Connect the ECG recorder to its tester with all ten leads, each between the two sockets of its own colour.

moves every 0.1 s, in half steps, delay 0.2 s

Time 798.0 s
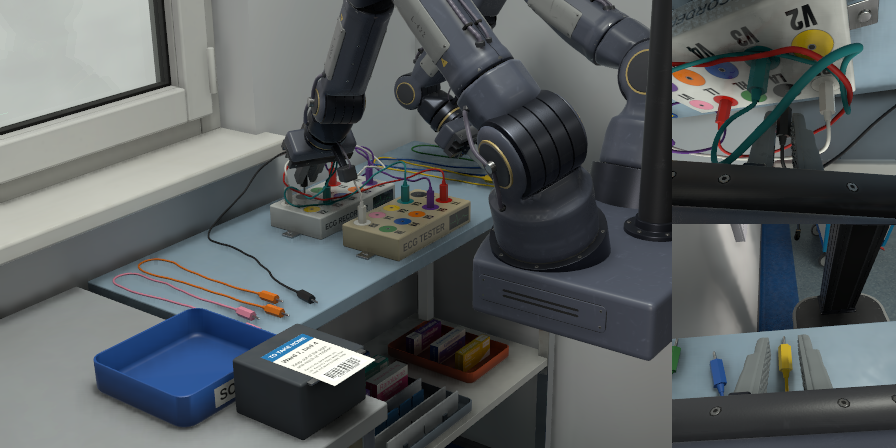C521 R576666737565556448437500422025e578575734 L486657711473574561409500459013e521548636

R502522499 L500508500
R502520499 L499510498
R500514500 L501510497
R499506498 L503516497498500501500
R501502497500500500475 L503522497496500500500
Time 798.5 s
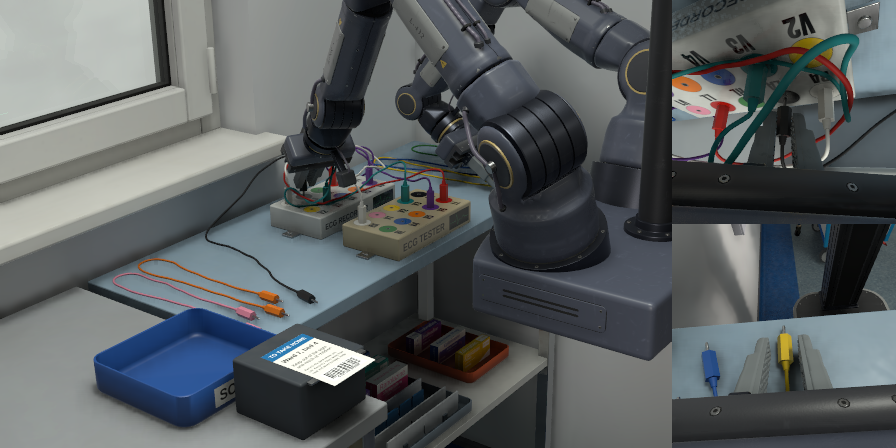C521 R576672737564556448437500422025e577578735 L485659711472574561409500459013e521549638

L502526495495500498500
L502532495
L502536495
L502530495
hold
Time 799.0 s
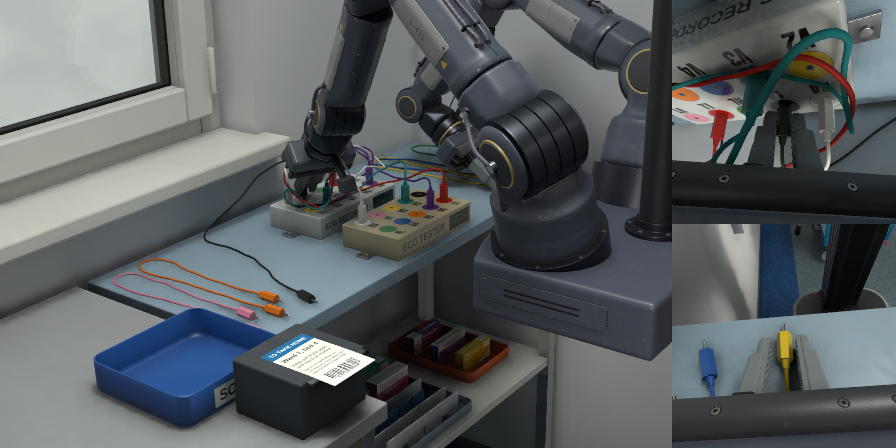C521 R576673737564556448437500422014e576579735 L485662711472574562409500459013e520551640

L504526494492500497512
L502514495495500498500
L503504497
L503502497497500499500
hold
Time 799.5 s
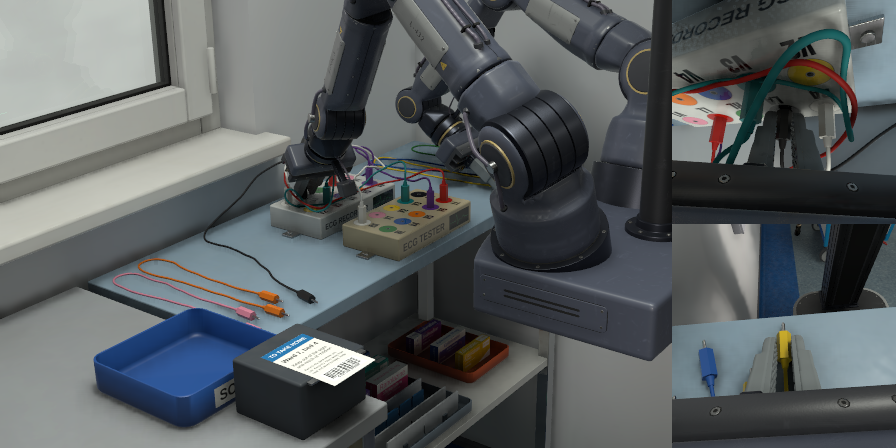C521 R576673737565556448437500422013e576580735 L485663711472573562409500459013e520551640

hold
hold
hold
L506470493
L510440488
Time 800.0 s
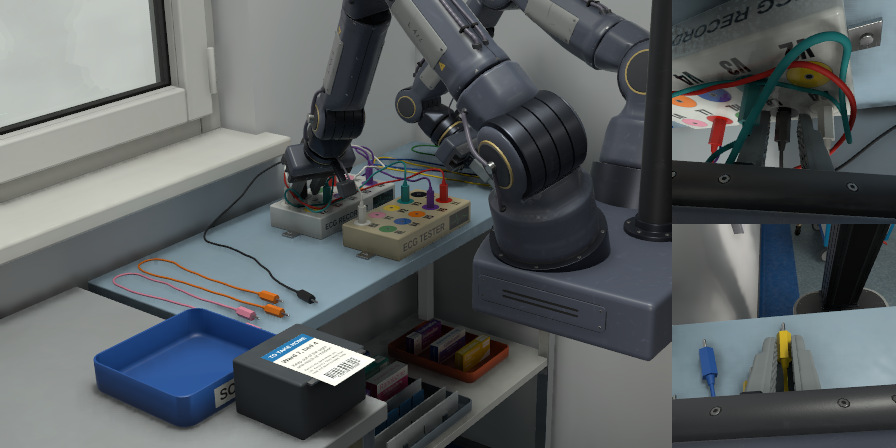C521 R576673737564556448437500422013e577579735 L485663711472574561409500459025e520551640

L520418480500502500500
L529420474500504500500
R499498498 L536468476500506500500
L539526485500508500500
L527550492
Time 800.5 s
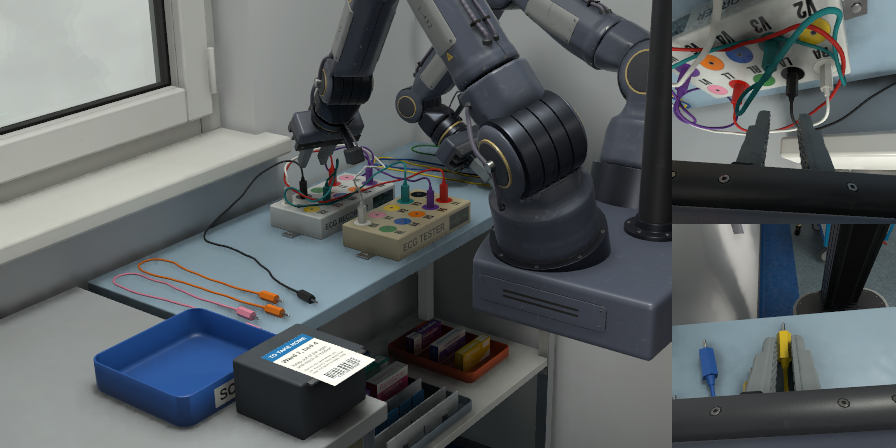C521 R576673737564556448437500422013e577579735 L491648706474574562408500461025e526540628

L509542496
L503526497
hold
hold
L501500497497500499475
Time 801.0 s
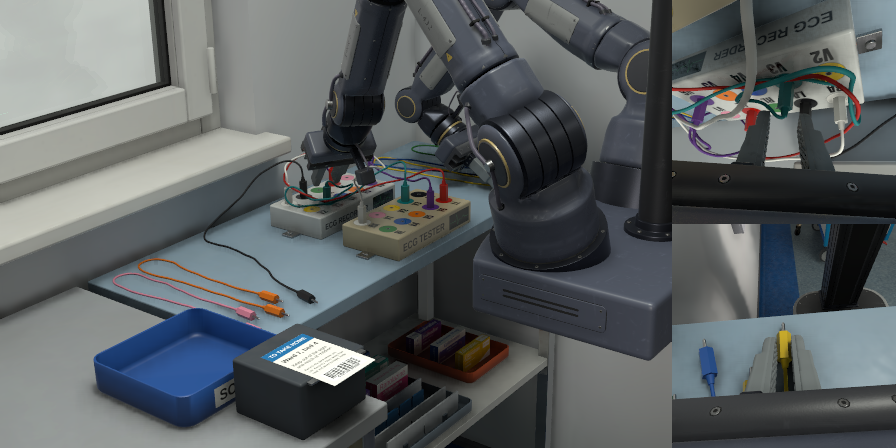C521 R576673737564556448437500422013e576579735 L495656705475574563407500464025e525544634

hold
L499500498500500500500
hold
hold
hold
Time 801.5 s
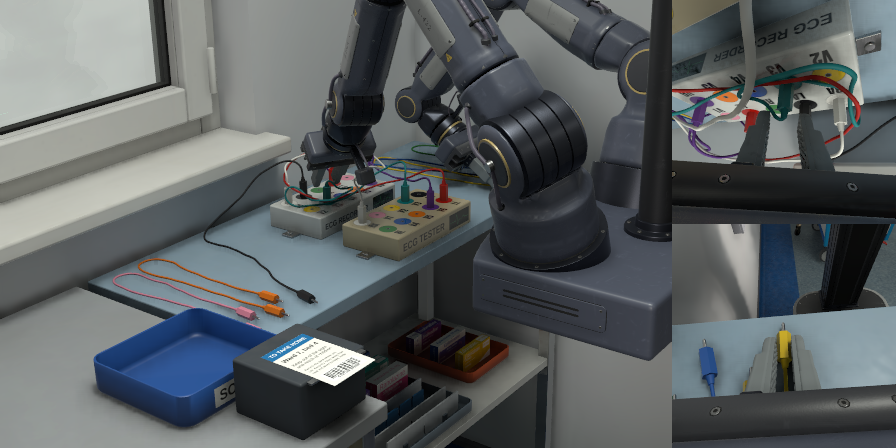C521 R576673737564556448437500422013e576579735 L495656705476574562407500464013e525544634

L502500499
L502506499
L503514497497500499500
L504524494495500498500
L504532494492500497500
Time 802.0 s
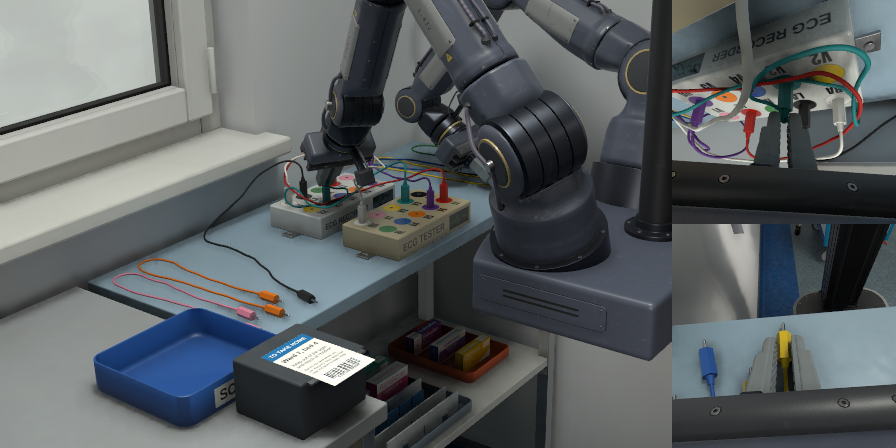C521 R576673737564556448437500422013e576579735 L494656705475574563407500463006e525544634

L504534494
hold
hold
L504530494492502497519
L502518495497502497500
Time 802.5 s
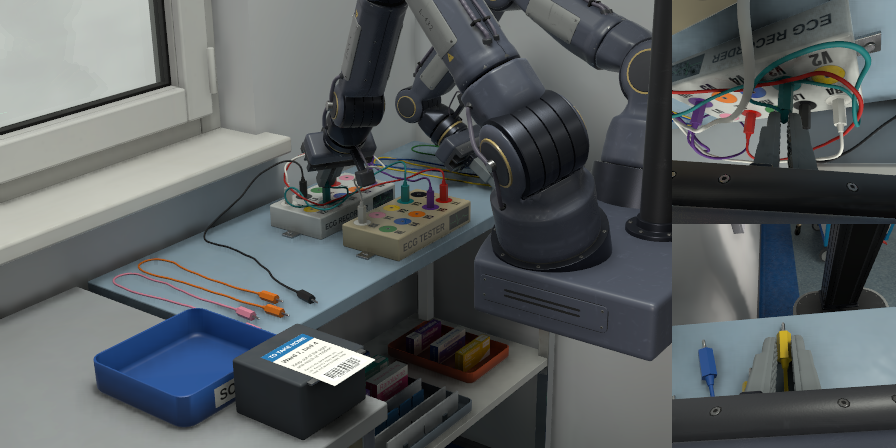C521 R576673737564556448437500422013e576580735 L494657705475574562407500463006e525544635

L501504497499500498500
L501502497
L502500499500500500500
L504496499
hold
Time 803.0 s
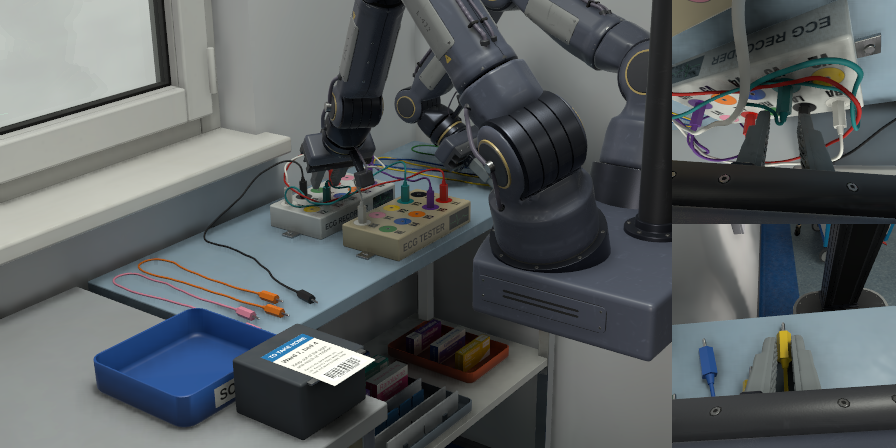C521 R576673737564556448437500422013e577579735 L494657705476574563407500464025e524544634

hold
hold
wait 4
R501468497503498503500 L504476488496502495500
R499436496508498510500 L507452478490504491500
R493420494515498518500 L506446470481504484500
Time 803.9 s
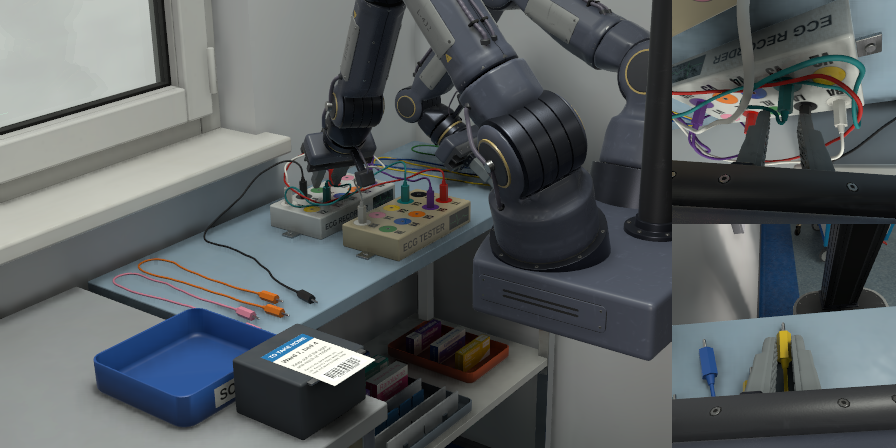C521 R576672737564556448437500422013e576579735 L495657705476575562407500464025e525544634

R488420490520496525500 L505452468473504478500
R475426486521494528500 L501458463470500477500
R462436480521492528500 L503464456470496477500e475506452
R450446474520490529500 L502474448470494477500
R434452467520488529500 L498480439469490480500
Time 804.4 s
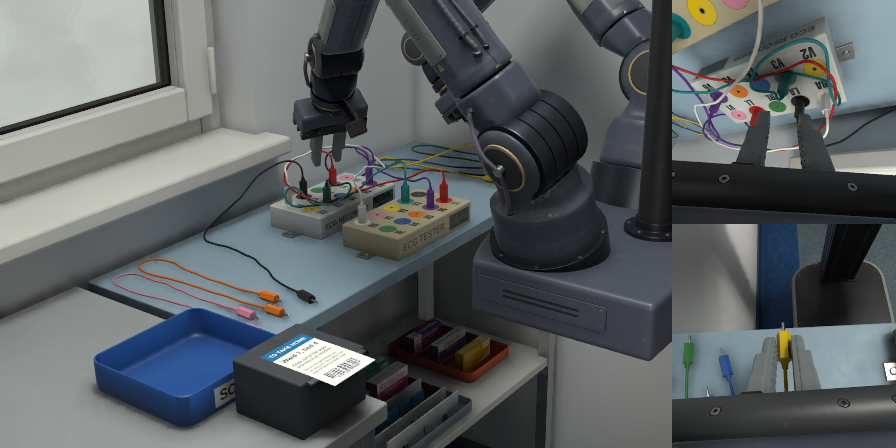C521 R571651734551578464441501419013e589551724 L496643696493590543407510464025e516541611

R424460463520488529500 L497486430469488480500
R416466459518488530500 L496490427467486480500
R409472457515488529500 L494496421468486482500
R403476453515486529500 L492498416468486484500
R406480454515486529500 L491502414468484484500
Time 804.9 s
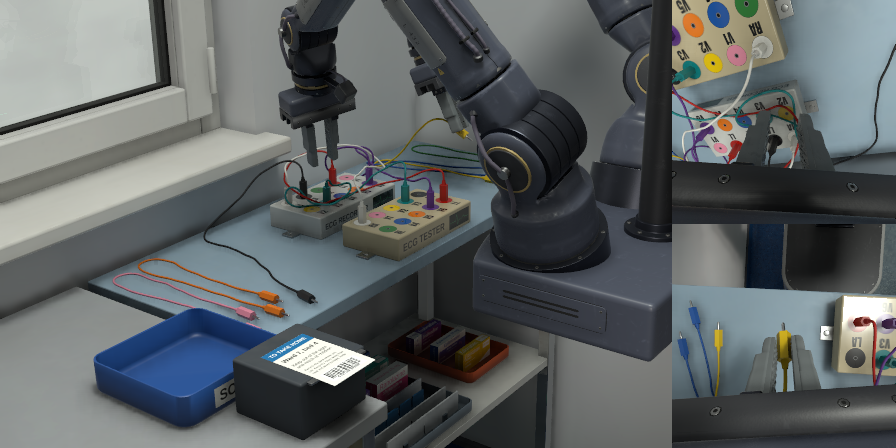C521 R549640724530594483451500413013e593541712 L494639677508599514414514450025e515540606

R401482452513486529500 L491504409468484482500
R401486452513486529500 L491508409468484482500
R401490452511486530500 L490512412468486482500
R401494454511486530500 L492514416470486482500
R404498455512488532500 L492516422470486482500
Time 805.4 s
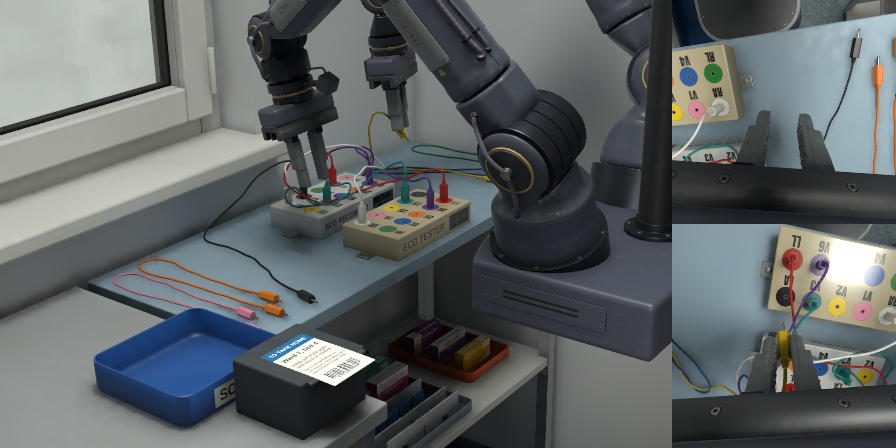C521 R522636711505600498463500407013e587540704 L491641653523596488425510435025e513541605

R411502457511488534500 L492518428470488482500
R418506458509488535500 L492522433469490480500
R432514466509488535500 L495526442470492477500
R440522471509488535500 L496532450471492475500
R455530478509492535500 L497536463471494475500
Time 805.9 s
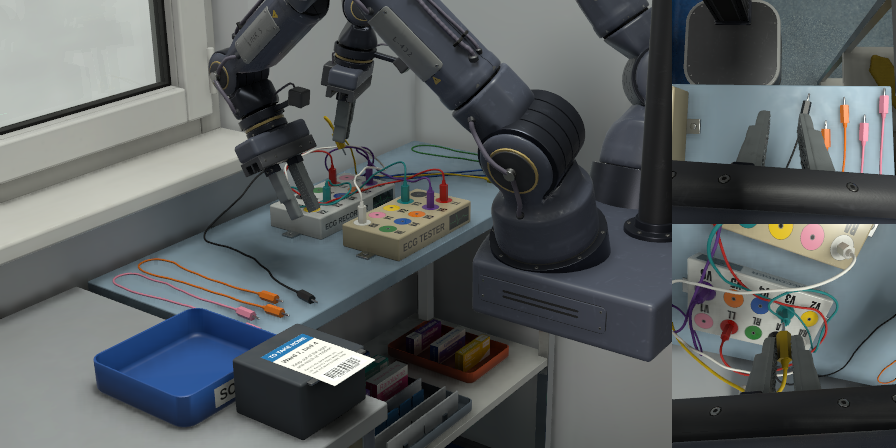C521 R498638700475596507474500403013e581541697 L489647634544583465434504425025e505549608

R470538482509494535500 L498542473473496474500
R484550487508496531500 L499550481476496475500
R495558491505498526500 L500554489478498476500
R499556496502498516500 L502554495485500484500
R502546499 L504546499493500494500
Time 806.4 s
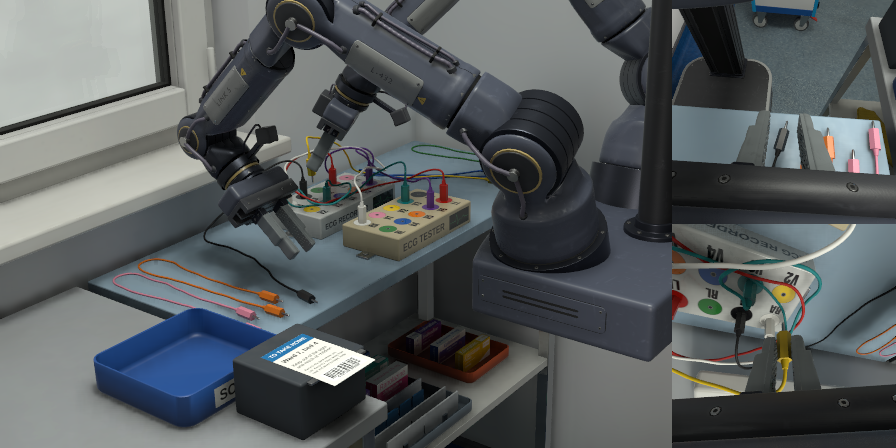C521 R490650695448585511479500402013e574543686 L488659627563560450438501422025e493570618

R503526501501500502500 L502526499
hold
hold
hold
hold
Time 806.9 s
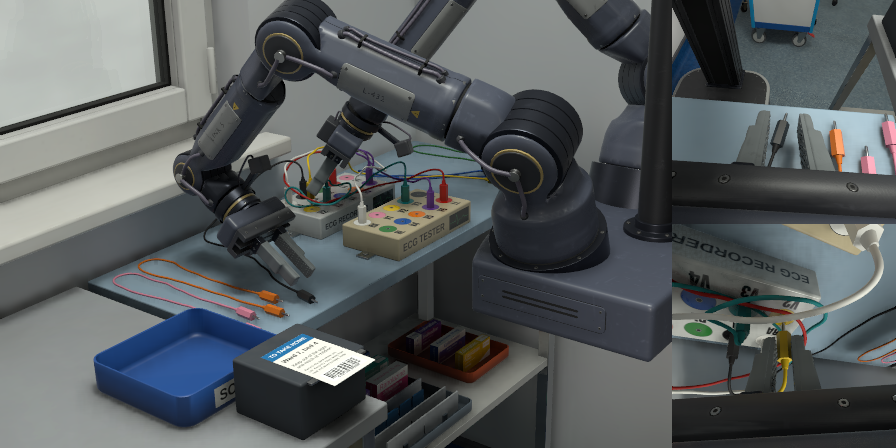C521 R489656695445583511480500402013e570546682 L488666626565556449438500422025e491576621

hold
L503498501
R504498500 L503498503
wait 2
R503500501
hold
L504498499500504500500
